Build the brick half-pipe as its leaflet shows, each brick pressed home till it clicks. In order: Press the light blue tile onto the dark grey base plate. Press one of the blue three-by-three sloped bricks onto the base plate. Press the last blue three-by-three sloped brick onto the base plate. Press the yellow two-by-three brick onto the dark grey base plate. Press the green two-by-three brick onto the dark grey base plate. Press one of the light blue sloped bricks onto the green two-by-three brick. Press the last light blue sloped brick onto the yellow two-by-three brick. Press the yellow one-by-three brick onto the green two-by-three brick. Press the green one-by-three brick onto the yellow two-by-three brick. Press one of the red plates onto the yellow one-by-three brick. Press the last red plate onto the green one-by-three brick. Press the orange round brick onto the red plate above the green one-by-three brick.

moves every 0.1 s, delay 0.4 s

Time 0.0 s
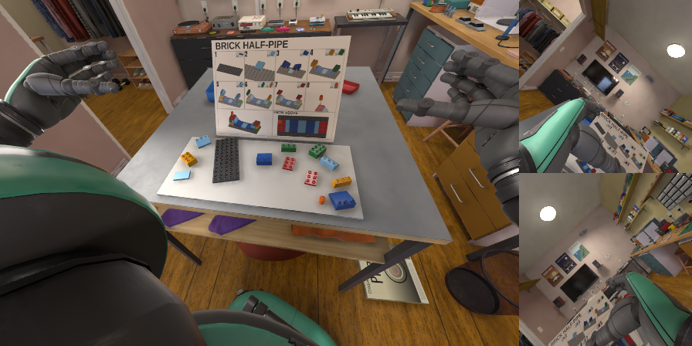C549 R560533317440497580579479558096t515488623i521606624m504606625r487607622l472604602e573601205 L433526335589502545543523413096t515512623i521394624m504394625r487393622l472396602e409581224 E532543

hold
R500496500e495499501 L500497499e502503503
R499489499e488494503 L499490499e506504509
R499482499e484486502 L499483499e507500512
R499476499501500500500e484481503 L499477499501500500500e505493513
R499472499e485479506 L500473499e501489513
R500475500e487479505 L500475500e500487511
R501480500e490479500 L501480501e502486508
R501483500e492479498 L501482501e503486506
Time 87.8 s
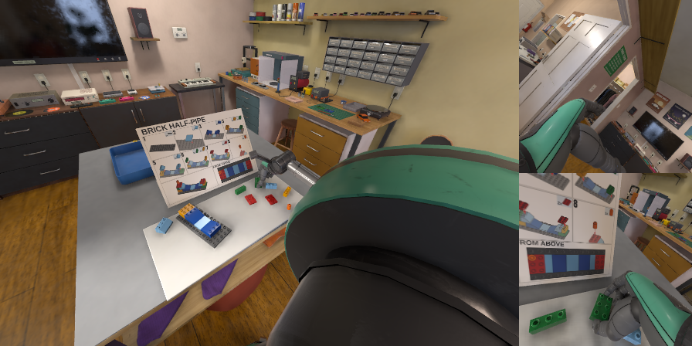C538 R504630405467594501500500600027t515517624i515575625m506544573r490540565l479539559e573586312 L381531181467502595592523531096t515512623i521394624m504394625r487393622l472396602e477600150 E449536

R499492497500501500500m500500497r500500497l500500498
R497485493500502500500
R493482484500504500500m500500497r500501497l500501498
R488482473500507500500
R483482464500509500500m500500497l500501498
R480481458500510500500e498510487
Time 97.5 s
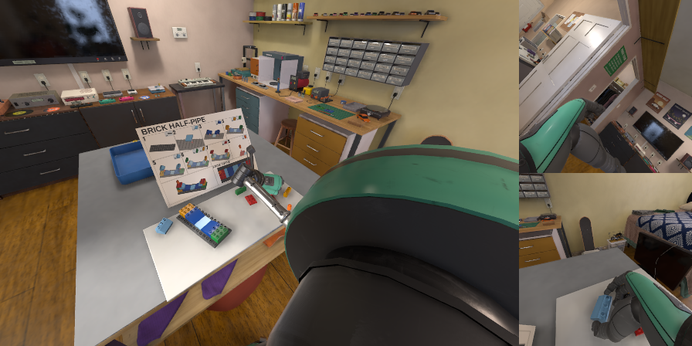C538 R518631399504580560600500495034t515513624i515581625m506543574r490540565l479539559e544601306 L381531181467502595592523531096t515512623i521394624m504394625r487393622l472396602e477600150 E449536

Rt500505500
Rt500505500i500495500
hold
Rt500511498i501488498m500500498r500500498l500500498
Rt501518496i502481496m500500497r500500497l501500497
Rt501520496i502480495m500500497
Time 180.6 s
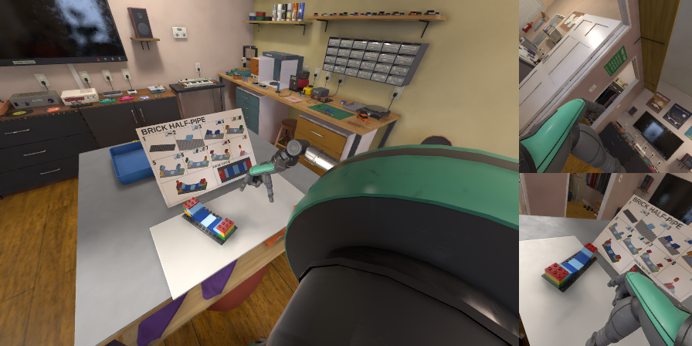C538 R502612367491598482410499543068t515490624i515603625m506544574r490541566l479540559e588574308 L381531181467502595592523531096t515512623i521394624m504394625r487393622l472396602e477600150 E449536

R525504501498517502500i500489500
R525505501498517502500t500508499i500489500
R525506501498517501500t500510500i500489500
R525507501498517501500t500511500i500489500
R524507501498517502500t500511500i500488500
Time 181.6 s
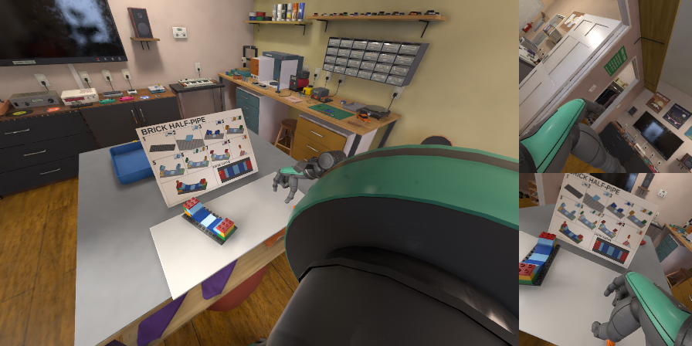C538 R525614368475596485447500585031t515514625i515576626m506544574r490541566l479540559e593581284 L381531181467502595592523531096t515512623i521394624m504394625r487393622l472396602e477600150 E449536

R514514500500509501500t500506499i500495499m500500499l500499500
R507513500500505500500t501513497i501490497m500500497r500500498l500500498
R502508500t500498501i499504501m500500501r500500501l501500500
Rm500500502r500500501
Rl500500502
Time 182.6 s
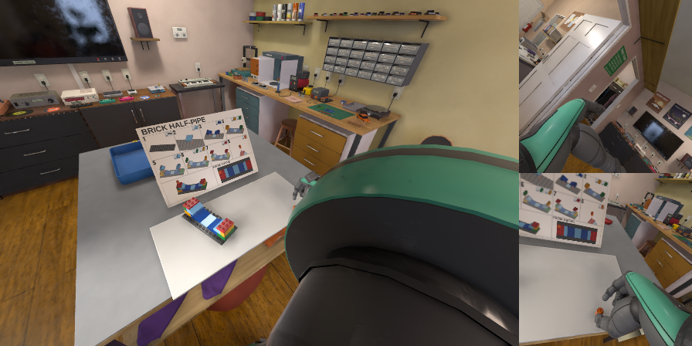C538 R540623369467594494481500598016t515525624i515568625m506543574r490540566l479539559e590585269 L381531181467502595592523531096t515512623i521394624m504394625r487393622l472396602e477600150 E449536

R501513499t500503500i500497500
R500511500t500504499i500496499m500500499r500500499l501500499
R500508500t500502500i500498500m499500500r500501500l501500500
R500505500t500503499i500497499
Rt501506499i501493499m500500498r500500498l500500498
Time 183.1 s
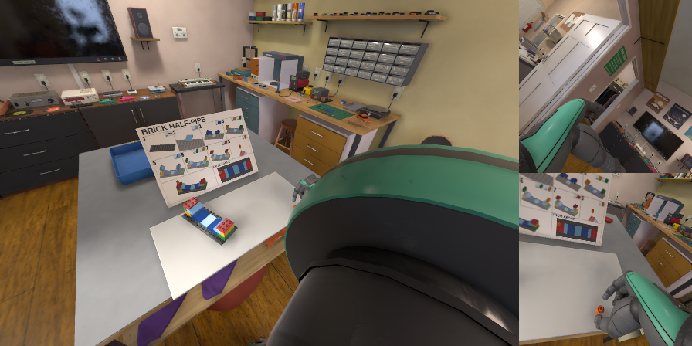C538 R540626369467594493480500598017t515524624i515569625m506544574r490540566l478539560e590586269 L381531181467502595592523531096t515512623i521394624m504394625r487393622l472396602e477600150 E449536

R500501500t500500501i500499500m501500500r500499500l500500499
Rt500503500i500497500m500500499r500500499l500500499
Rt499501501i499499501m500500501r500500501l500500501
Rt500504500
Rt500504500i500496500m500500501
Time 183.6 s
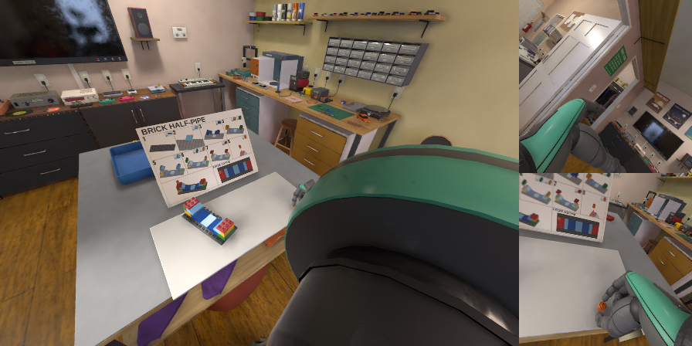C538 R540630369467594493480500598010t515529624i516564625m506543574r490541566l479539559e589586269 L381531181467502595592523531096t515512623i521394624m504394625r487393622l472396602e477600150 E449536

Rt500505500i501495500
Rt500501500i500498500
Rt500505498i501495498m500500499r500500499
Rt501509497i502491497m500500497r500500497l501500497
R500499500i501492497
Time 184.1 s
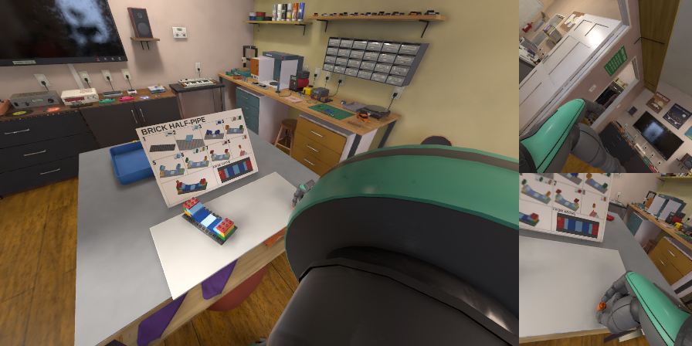C538 R540630369467594493480500598005t515533624i515561626m506543574r490540566l479539559e589586269 L381531181467502595592523531096t515512623i521394624m504394625r487393622l472396602e477600150 E449536

R498492500i501492498m500500497r500500497
R495485500m500500497r500500497l501501498
R485482500m500500497l501501498e503497507
R473483500m500500497r500500497l500500498
R462485500m500500497r500500497l500500498
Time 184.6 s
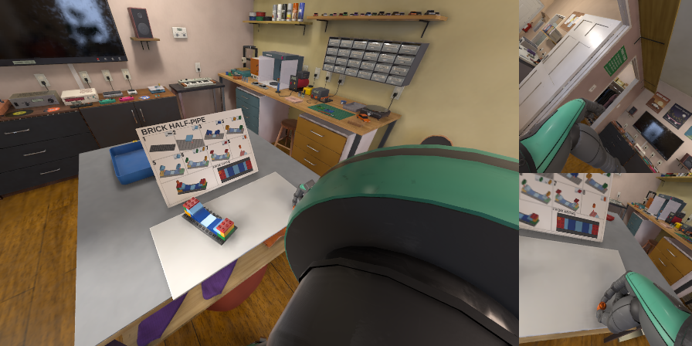C538 R540630369467594493480500598003t515534624i516560625m506543572r490540563l479539557e589586269 L381531181467502595592523531096t515512623i521394624m504394625r487393622l472396602e477600150 E449536

R454488500
R450490500m500500497r500501498l500501498
R450491499
R450492499
R450493499m500501498r499501499l500501499
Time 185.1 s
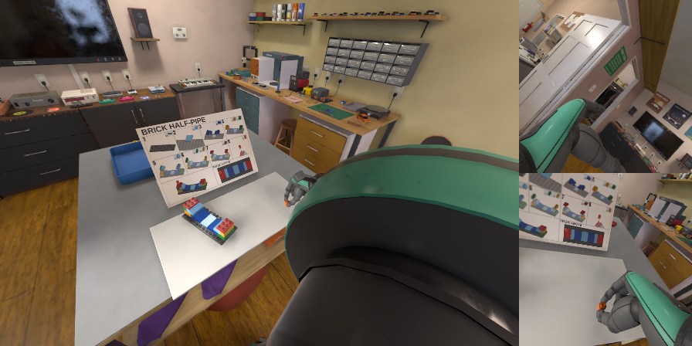C538 R529622369467594493480500598003t515533624i516560626m506544567r490540560l479540554e588587273 L381531181467502595592523531096t515512623i521394624m504394625r487393622l472396602e477600150 E449536

R450493500
R450493500
R449494500r500501499e473506532
R449494499
R450494499
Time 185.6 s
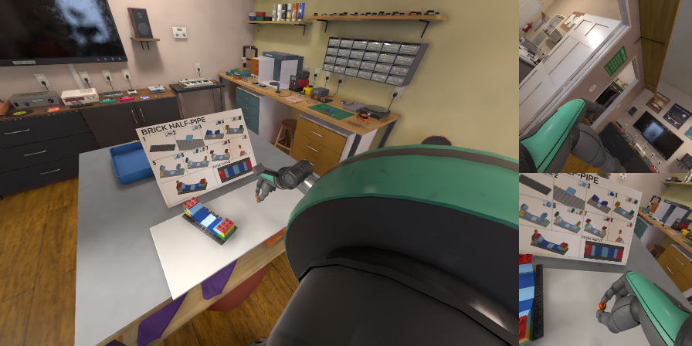C538 R502617368467594493480500598003t515533624i516560626m507544564r490541558l479541552e579593287 L381531181467502595592523531096t515512623i521394624m504394625r487393622l472396602e477600150 E449536

R450495500
R451495500
R453496499
R458497499
R466499499
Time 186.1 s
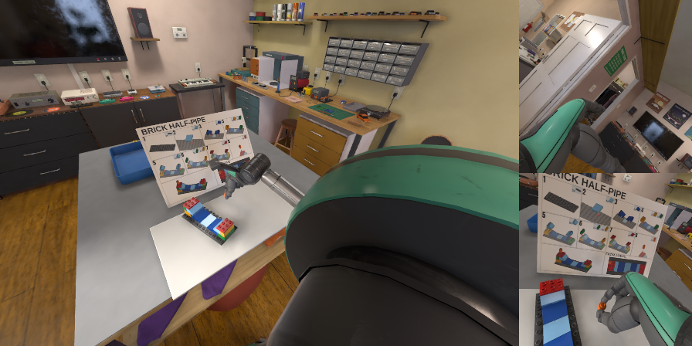C538 R474614367467594493480500598004t515533624i516560626m507545563r490542556l478541551e563597303 L381531181467502595592523531096t515512623i521394624m504394625r487393622l472396602e477600150 E449536

R477503499
R486505500
R494503500
hold
hold
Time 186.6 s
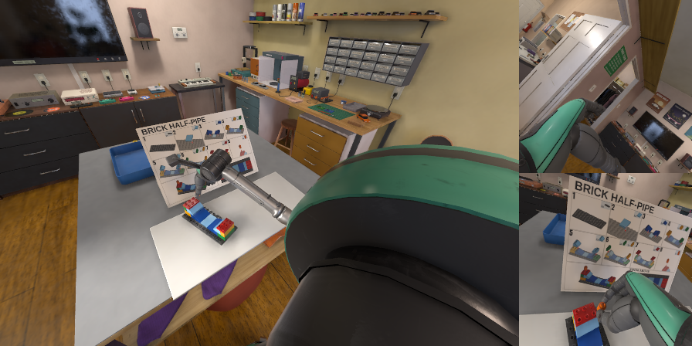C538 R450613367467594493480501598004t515533624i516560626m507545563r490542556l478541551e543598311 L381531181467502595592523531096t515512623i521394624m504394625r487393622l472396602e477600150 E449536

hold
R501502500
R501504501
R501505501
R500505500
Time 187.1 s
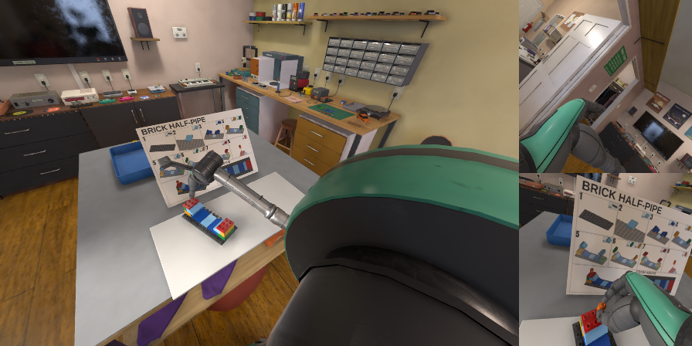C538 R446614367467594493480500598004t515533624i516560626m507545563r490542556l478541551e540599311 L381531181467502595592523531096t515512623i521394624m504394625r487393622l472396602e477600150 E449536

R500504500
R500503500
R500502501
hold
R499501500
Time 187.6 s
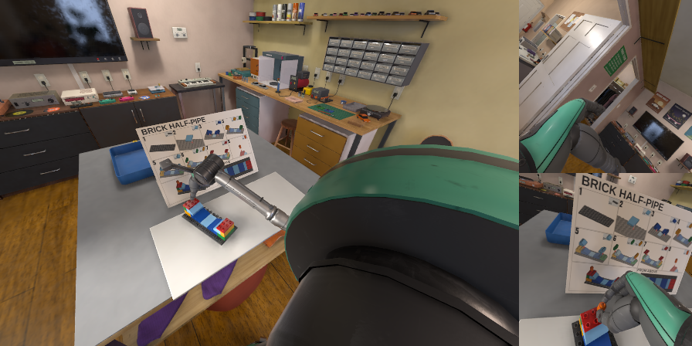C538 R446617367467594493480500598004t515533624i516560626m507545563r490542556l478541551e540599311 L381531181467502595592523531096t515512623i521394624m504394625r487393622l472396602e477600150 E449536

R499502499
R500502499t502509498r500501499
R501502498
R502502500
hold
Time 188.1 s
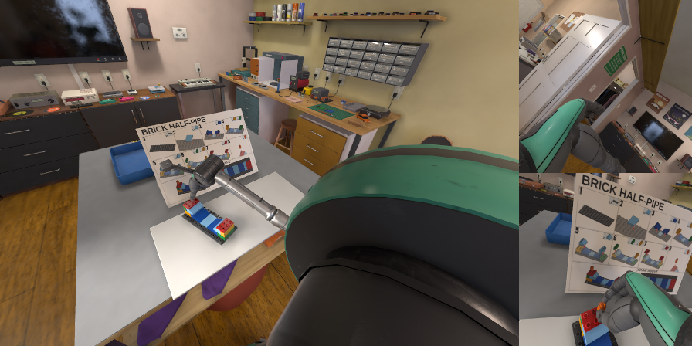C538 R446617367466594493480500598004t515533624i516559626m507545563r490542556l478541551e540599311 L381531181467502595592523531096t515512623i521394624m504394625r487393622l472396602e477600150 E449536

R500503501
hold
R499503500
hold
hold
